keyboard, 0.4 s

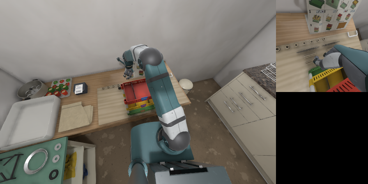R -108 680 577, -41 80 -45, 55 60 58, 0, tips 42 54 113, 20 41 64, 5 41 112. Base. Head -4 58. Camera 935, 0 84 54, 100 0 0

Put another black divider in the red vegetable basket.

> a14 f68 w35 e17
